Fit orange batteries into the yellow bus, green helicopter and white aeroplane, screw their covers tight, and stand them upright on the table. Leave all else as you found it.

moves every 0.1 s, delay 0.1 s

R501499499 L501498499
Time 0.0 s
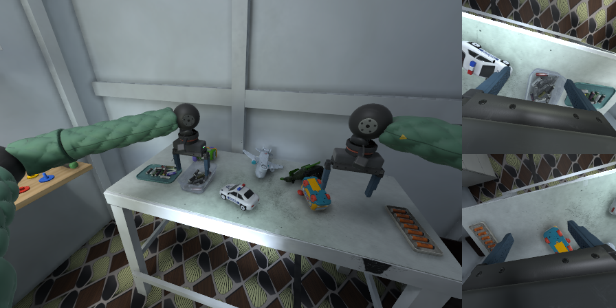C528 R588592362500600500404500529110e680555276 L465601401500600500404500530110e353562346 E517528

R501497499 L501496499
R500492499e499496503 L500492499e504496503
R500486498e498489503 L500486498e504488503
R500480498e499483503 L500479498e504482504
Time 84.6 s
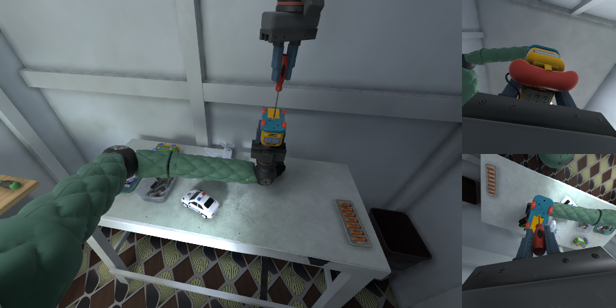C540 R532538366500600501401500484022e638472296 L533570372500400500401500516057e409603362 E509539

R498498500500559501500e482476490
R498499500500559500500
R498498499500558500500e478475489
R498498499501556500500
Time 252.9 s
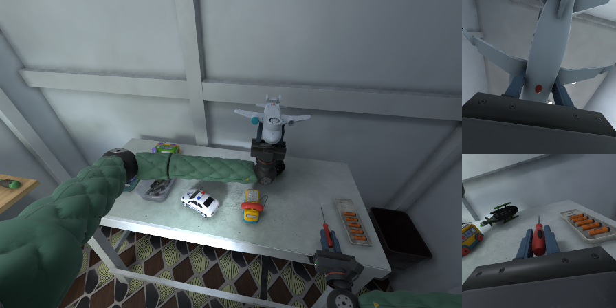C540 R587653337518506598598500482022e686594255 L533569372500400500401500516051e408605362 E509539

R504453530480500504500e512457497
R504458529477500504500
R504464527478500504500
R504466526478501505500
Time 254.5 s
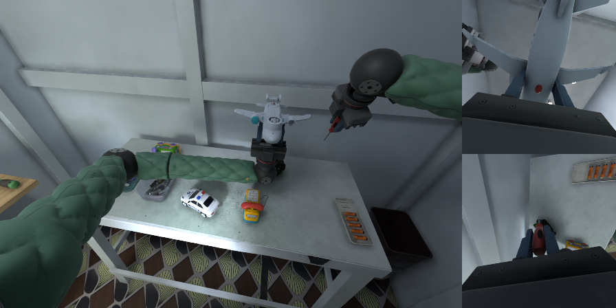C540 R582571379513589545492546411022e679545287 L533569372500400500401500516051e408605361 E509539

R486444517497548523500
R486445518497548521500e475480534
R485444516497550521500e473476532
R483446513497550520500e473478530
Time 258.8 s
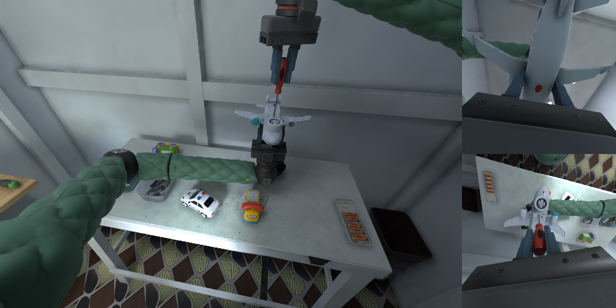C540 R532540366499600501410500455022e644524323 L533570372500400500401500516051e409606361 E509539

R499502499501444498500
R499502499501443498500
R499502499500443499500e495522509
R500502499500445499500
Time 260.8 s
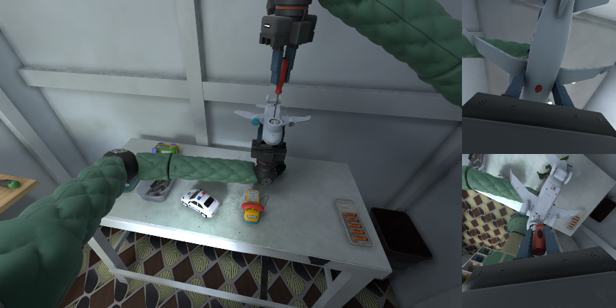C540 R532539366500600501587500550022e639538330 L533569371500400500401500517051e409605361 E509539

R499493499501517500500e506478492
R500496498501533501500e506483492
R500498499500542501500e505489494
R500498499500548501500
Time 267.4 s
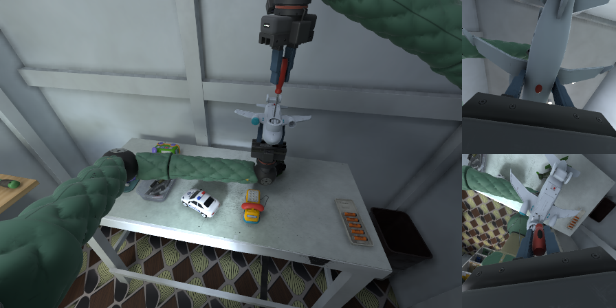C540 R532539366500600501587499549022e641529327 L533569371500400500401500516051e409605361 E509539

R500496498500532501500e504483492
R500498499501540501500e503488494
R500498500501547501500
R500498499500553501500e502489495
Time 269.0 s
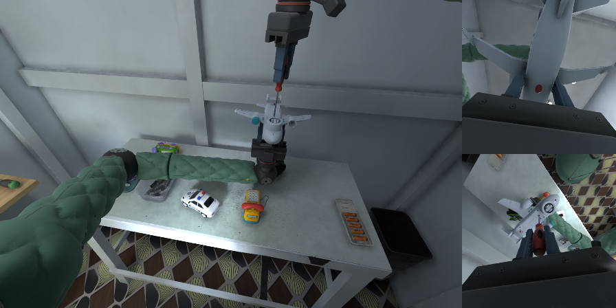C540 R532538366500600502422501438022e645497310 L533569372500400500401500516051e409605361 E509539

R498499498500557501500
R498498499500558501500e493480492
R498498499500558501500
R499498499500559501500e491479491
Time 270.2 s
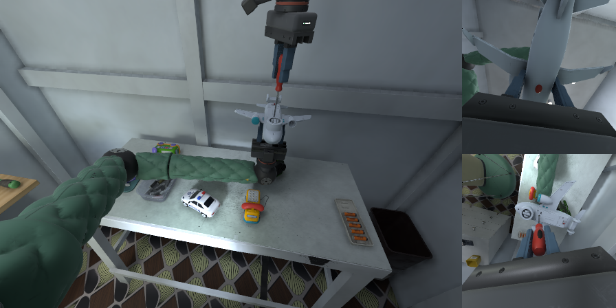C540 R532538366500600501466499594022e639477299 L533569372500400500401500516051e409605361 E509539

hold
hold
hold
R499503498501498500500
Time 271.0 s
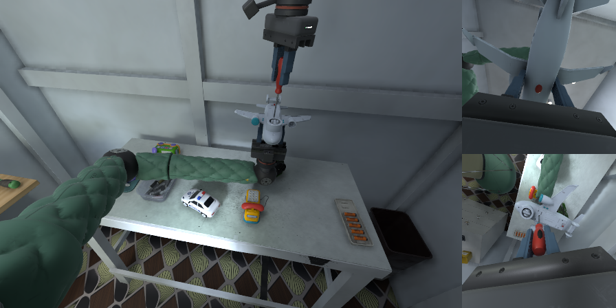C540 R532539366500600503441498581022e642483302 L533570372500400500401500516051e409606361 E509539

R500502499500440499500
R500502498500440499500e505530518
R500502498500441498500
R499501498500442498500e503527516
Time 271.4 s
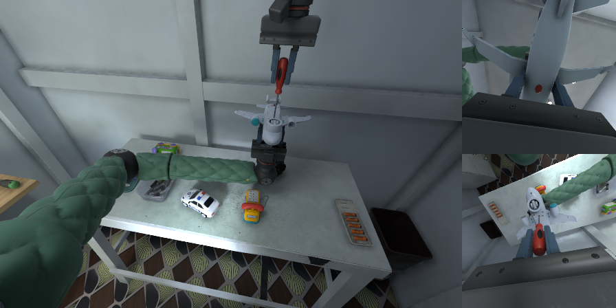C540 R532540365500600502400500506022e644493308 L533570372500400500401500517051e409606361 E509539

R500502499500443499500
R500502499500443499500e502527515
R500502500500443499500
R499501500500444498500e498524515
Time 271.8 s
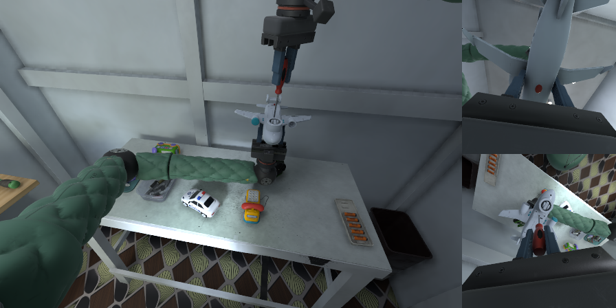C540 R533540365500600503429502429022e646503312 L533569372500400500401500516051e409605361 E509539

R499501499500444498500
R499501499500444498500e498523513
R499501499500443498500
R499501500500444499500e497524513
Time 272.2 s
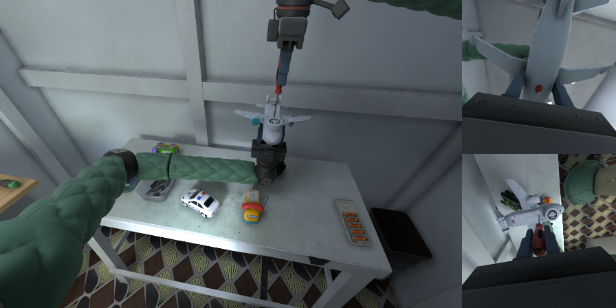C540 R533539366500600502504502400022e646510317 L533569372500400500401500516051e409605361 E509539

R499501500500442499500
R499501499500443498500e497523512
R498501499501445498500
R498501499500443498500e496523512
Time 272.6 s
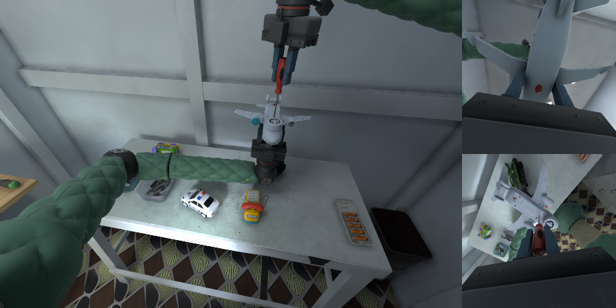C540 R533539366500600502578501437022e645518321 L533569372500400500401500516051e409605361 E509539

R498501499500444499500
R498501499500444499500e496522510
R498501499500444498500
R498501499500450499500
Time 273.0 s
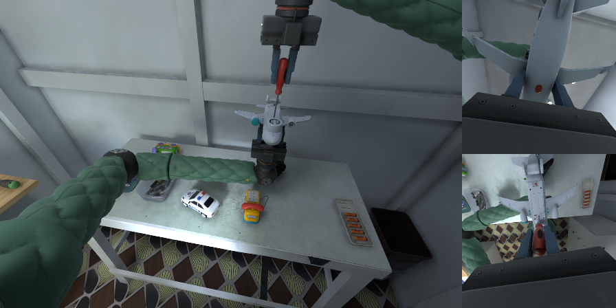C540 R532540366500600502599500515022e643526324 L533569372500400500401500517051e409606361 E509539

R499501499500472500500
R499501498501490500500
hold
hold
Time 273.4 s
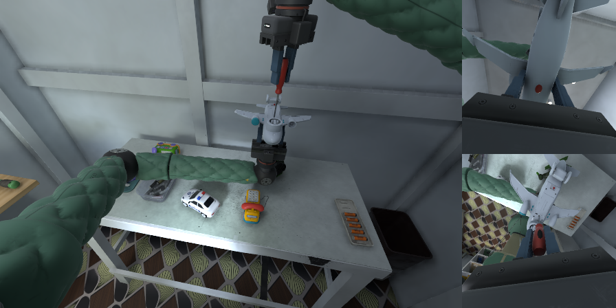C540 R532540366500600502587499549022e642528325 L533569371500400500401500516051e409605361 E509539

R499496499e500496499
R499492499500503500500e501484495
R499493499500517500500e503477491
R500495498500532501500e503483492
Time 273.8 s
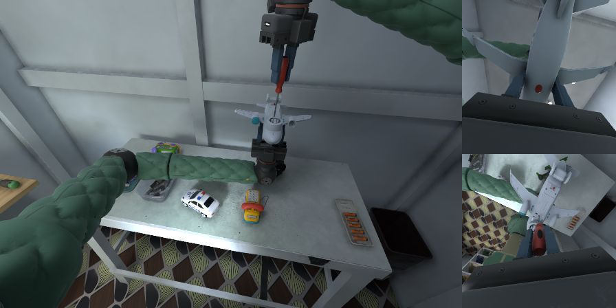C540 R532538366500600502589499545022e643521323 L533569371500400500401500516051e409605361 E509539

R500497498500540501500e503489494
R500498499500547501500
R500499500500553501500e501487494
R500499499501555501500
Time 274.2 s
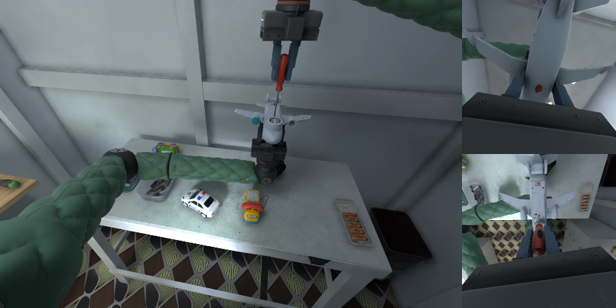C540 R532538366500600502598500482022e645514319 L533569372500400500401500516051e409605361 E509539

R500498498501555501500e501486493
R499498498500556501500
R499498498500555502500e500485493
R500498498500555502500
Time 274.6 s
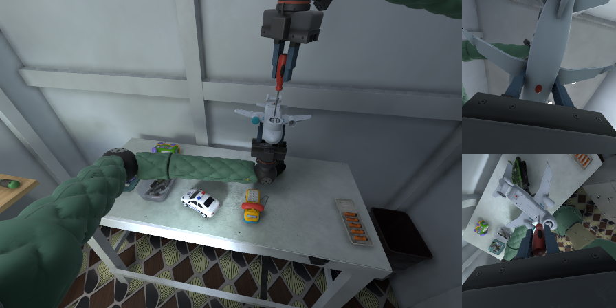C540 R532538366500600502554502416022e645506315 L533569372500400500401500516051e409605361 E509539

R500498497500556501500e499484493
R499499497500556501500
R498498498500556501500e497483493
R499498498500557502500
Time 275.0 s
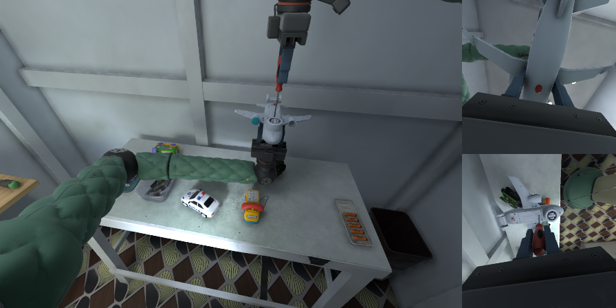C540 R533538365500600502473502404022e645498310 L533569372500400500401500516051e409605361 E509539

R499498498500557502500e495482492
R499498498500555501500
R498498498500552501500
R498498499500551501500
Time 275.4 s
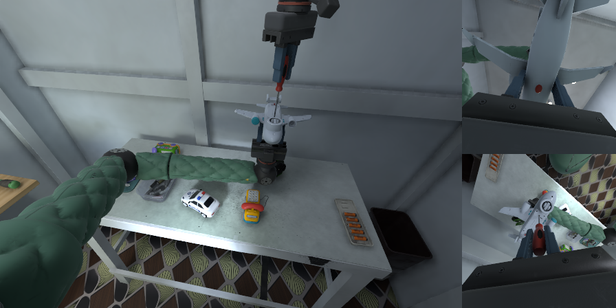C540 R532538365500600502410501456022e644489305 L533569372500400500401500516051e409605361 E509539

R498499499500553501500
R498498499501556501500
R498498499501558502500e491482492
R498498499500558502500
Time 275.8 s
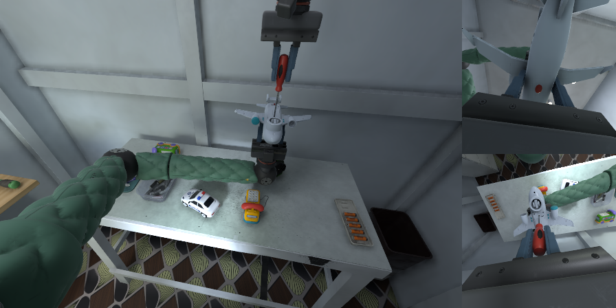C540 R532538365500600502406499534022e641481301 L533569372500400500401500516051e409605361 E509539

R498498499500559502500e488478491
R499498499500552501500
R499498499500535501500
R499499499500516500500
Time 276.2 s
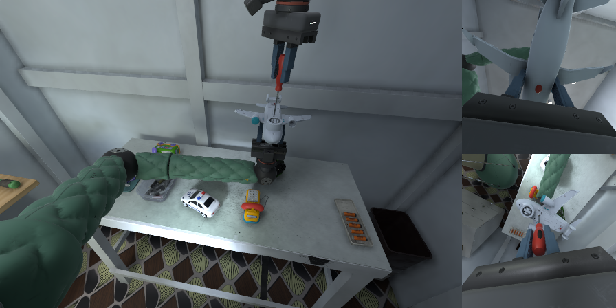C540 R532538366500600502459498591022e638472296 L533569372500400500401500516051e409605361 E509539

hold
R500498499500501500500
hold
hold
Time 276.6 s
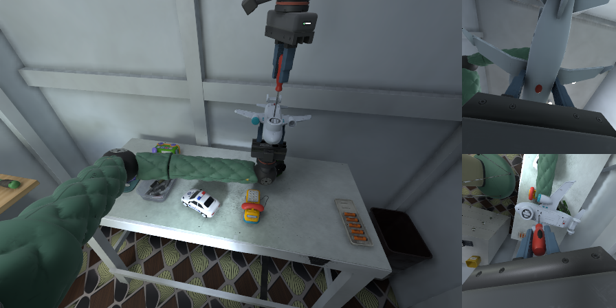C540 R532538366500600502467498594022e637472295 L533569372500400500401500516051e409605361 E509539

R499499498
hold
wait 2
R499499498
hold
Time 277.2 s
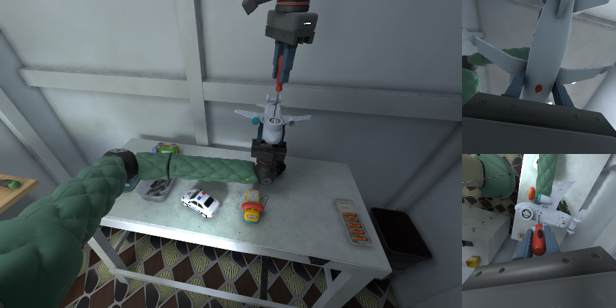C540 R532538366500600502467498594022e637472296 L533569372500400500401500516051e409605361 E509539

hold
R499503499500497500500
R499507499501491500500e500509509
R500505499501472499500e504517513
R500503498500452499500e508526518
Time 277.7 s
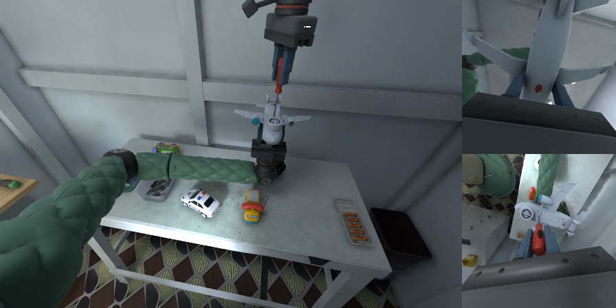C540 R532539366500600502456498590022e639474297 L533570372500400500401500516051e409606361 E509539

R500502499500443499500
R500502498500441499500e509532521
R500502498500441499500
R500502498500440499500e507530518
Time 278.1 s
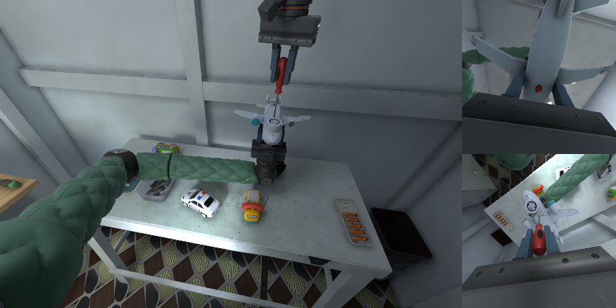C540 R532539365500600502404500528022e643485303 L533570372499400499401500517051e409606361 E509539

R500502499500441499500
R500502499500440499500e505530517
R500502499500441499500
R500502500500443499500e503527516
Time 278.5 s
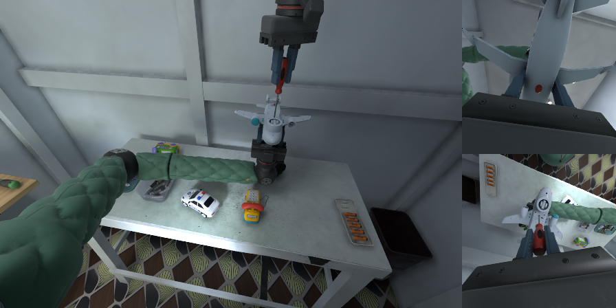C540 R533539365500600503417502444022e645495309 L533569372499400499401500517051e409606361 E509539

R499502500500443499500
R499502499500443499500e501526515
R499502499500444499500
R498502499500444499500e499526514
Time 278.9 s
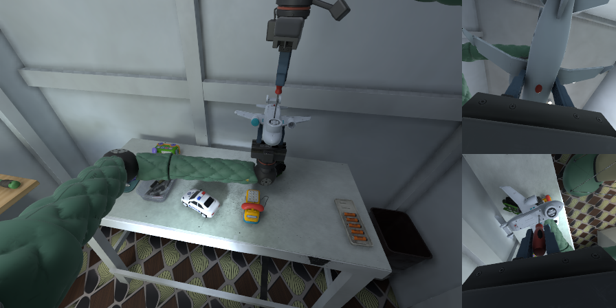C540 R533540366500600503486503401022e646504313 L533570372499400499401500517051e409606361 E509539

R498502500500443499500
R498502500500444499500e497525514
R498502499500443499500
R498502499500444499500e497524513
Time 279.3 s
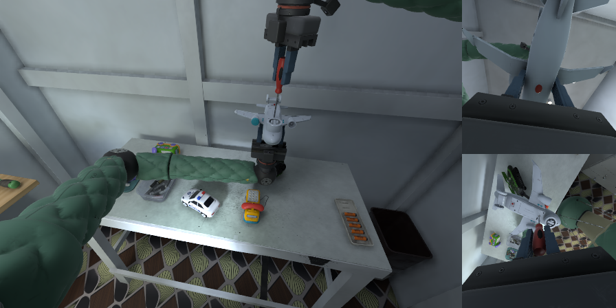C540 R533539366500600503564502423022e645512317 L533570372499400499401501517051e409606361 E509539

R498502499500443499500
R498502499500443499500e496524512
R498502499500444498500
R498502498500443498500e496523511
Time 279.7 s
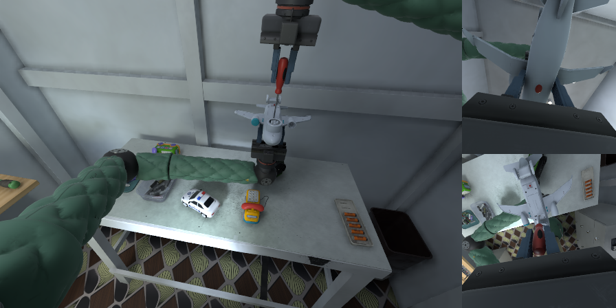C540 R532539366500600503600500496022e644520321 L533570372500400499401500517051e409606361 E509539

R498500498500452499500
R499496498500473499500e498504503
R499493498500497500500e500485495
R499494498500520501500e502479491
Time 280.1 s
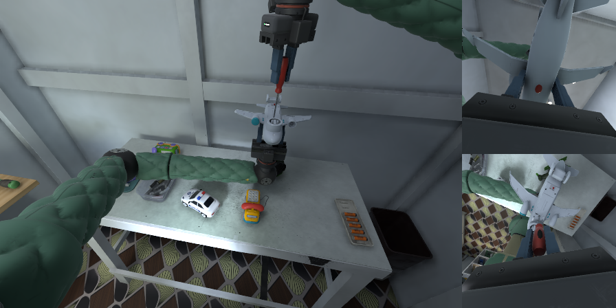C540 R532539366500600503588499548022e644519321 L533569371500400500401500516051e409605361 E509539

R500496498500533501500e501484493
R500498499500541501500e500490496
R500499500500547501500
R500498500500553501500e500487494
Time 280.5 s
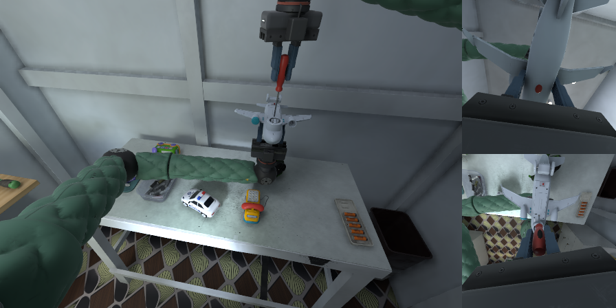C540 R532538366500600503600500499022e645512318 L533569372500400500401500516051e409605361 E509539

R500498499500556502500
R500497497500556502500e500484492
R500498497500556501500
R500498498500555501500e498484493
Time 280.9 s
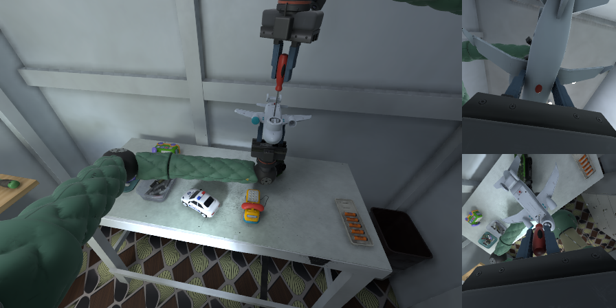C540 R533538366500600502567502425022e645503313 L533569372500400500401500516051e409605361 E509539

R499499498500555502500
R499498498500556502500e496483493
R499499498500557501500
R499498497500558501500e495481492
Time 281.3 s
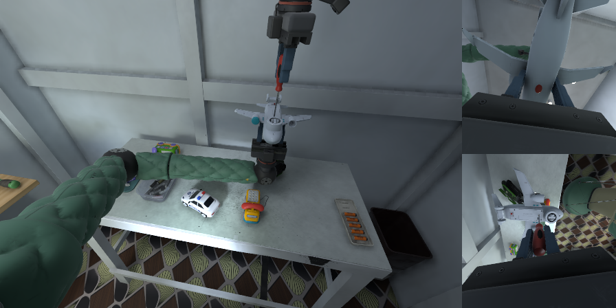C540 R533538366500600503489503401022e645494308 L533569372500400500401500516051e409605361 E509539

R499498498500554502500
R498498498500551502500
R498499498500550501500
R498499499500555501500
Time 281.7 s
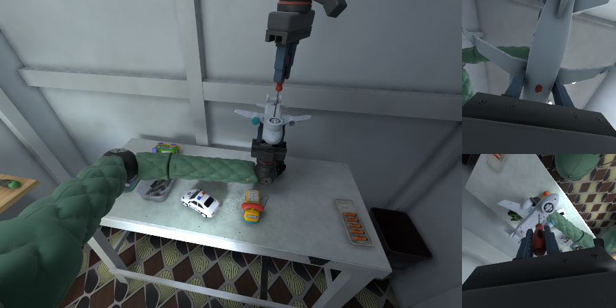C540 R532538365500600503421501439022e643487304 L533569372500400500401500516051e409605361 E509539

R499498499500557502500e492484494
R498498498500559502500
R498497498500559502500e488478491
R498498499500558502500
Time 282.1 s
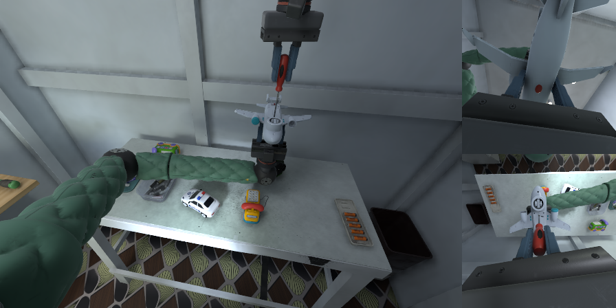C540 R532538365500600503402499520022e640477298 L533569372500400500401500516051e409605361 E509539

R498498499500557501500e486478491
R499499500500559501500e483476490
R499498500500548501500
R499498499500528501500
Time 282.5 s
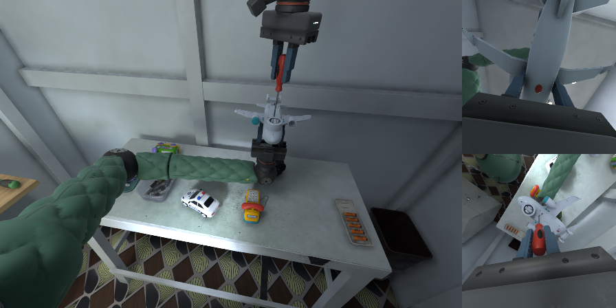C540 R532538366500600502451498587022e635466292 L533569372500400500401500516051e409605361 E509539

R499498499500512501500
R500499499
hold
hold
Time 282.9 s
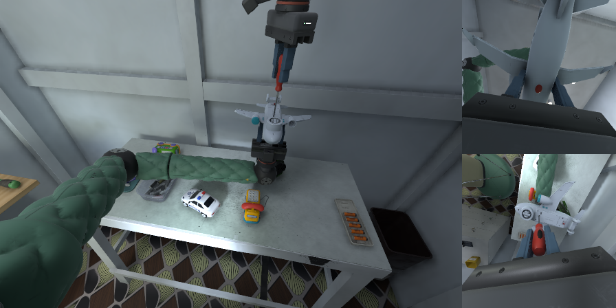C540 R532538366499600502467498594022e634466292 L533569372500400500401500516051e409605361 E509539

hold
hold
hold
R500499499500498499500
R500501499500495499500
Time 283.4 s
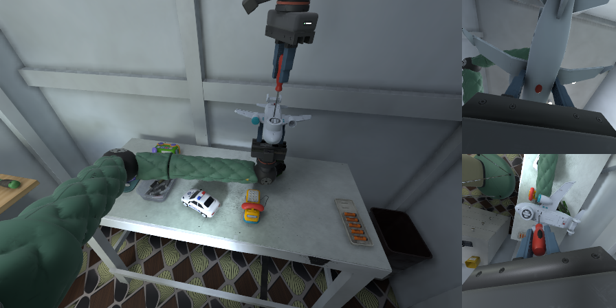C540 R532538366500600502465498594022e634466292 L533569372500400500401500516051e409605361 E509539

R499504499501493500500e499506509
R499506499501489500500e501509510
R500504498500472499500e506518515
R500503498500453499500e511528521
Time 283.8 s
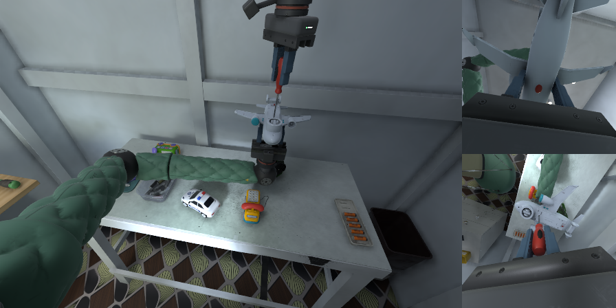C540 R532539366500600503444498583022e636469294 L533570372500400500401500516051e409606361 E509539

R500502499500444499500
R500502498500442499500e510532522
R500501498500441499500
R500500498500442498500e508531520
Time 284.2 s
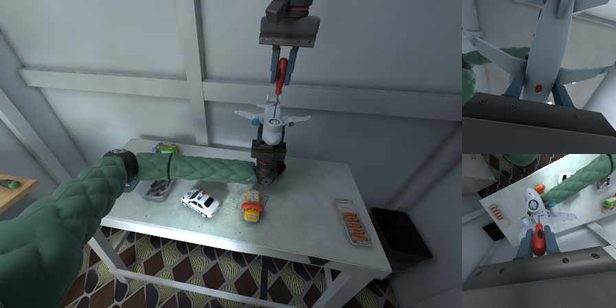C540 R532540365500600503401500514022e641480300 L533570372499400500401500517051e409606361 E509539

R500501498500441498500e506530520
R500501499500442499500e505529518
R500501499500441498500
R500501500500442498500e503528518
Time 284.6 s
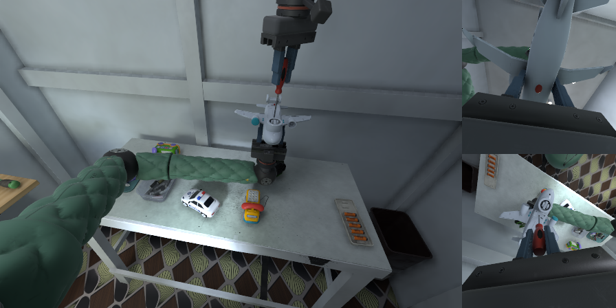C540 R533539365500600503426502433022e644490306 L533569372500400500401500516051e409605361 E509539

R500501500500441498500
R499501499500440498500e501527517
R499501499500440498500
R499501500500441498500e499526516
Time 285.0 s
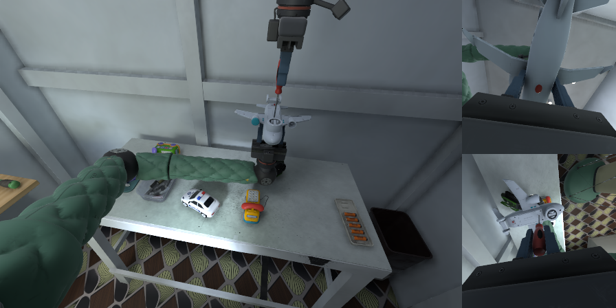C540 R533539366500600503504503400022e646500311 L533569372500400500401500516051e409605361 E509539

R499501500500442498500
R498501499500442498500e498525515
R498501499500443498500e498522513
R498501499500443499500
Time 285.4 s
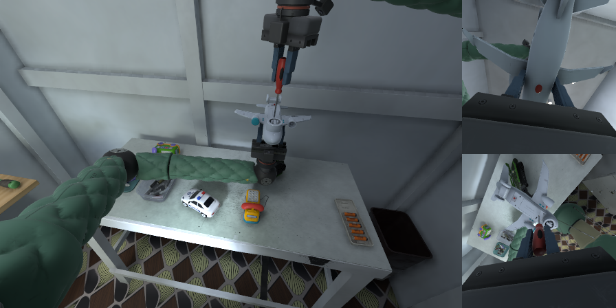C540 R532539366500600502578501438022e645508316 L533569372500400500401500516051e409605361 E509539

R499501499500444499500e498525513
R499501499500444499500
R498501499501445498500e496522512
R498501499501445498500
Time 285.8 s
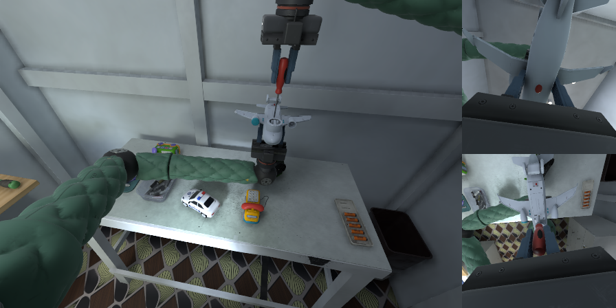C540 R532540366500600502599500515022e645516320 L533570372500400500401500516051e409606361 E509539

R498497498500460499500e497512507
R499493498e498496500
R499492498500508500500e500481493
R499494498500527501500e500481492
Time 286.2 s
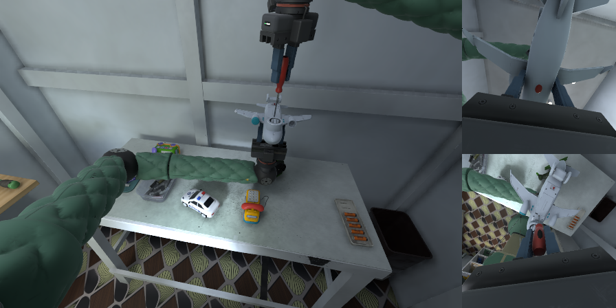C540 R532538366500600502590499543022e645514319 L533569371500400500401500516051e409605361 E509539

R499497499500536501500e500486494
R500499500500544501500
R500499500500550501500e500488494
R501499498500554501500
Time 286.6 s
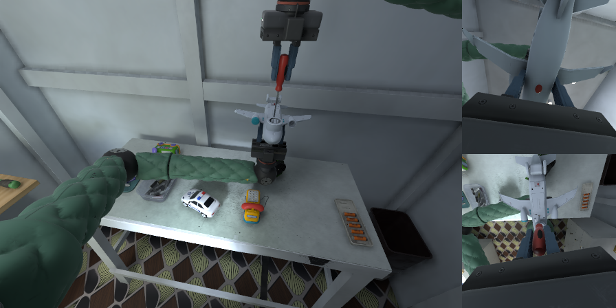C540 R532538366500600502598501481022e645507315 L533569372500400500401500516051e409605361 E509539

R500497498501556501500e499484492
R500497498501556501500
R499498497500556502500e497483493
R500499497500555502500
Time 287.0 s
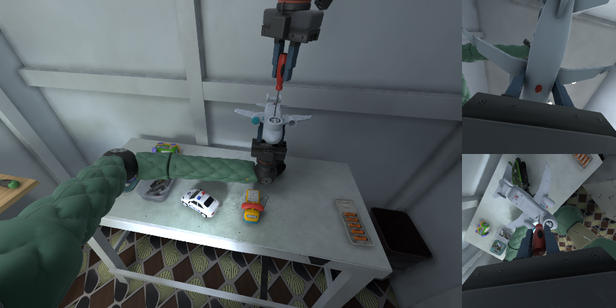C540 R533538366500600503552502415022e645498310 L533569372500400500401500516051e409605361 E509539

R500498498500558502500e496482492
R499499498500556502500
R498498498500552501500
R498498498500549501500
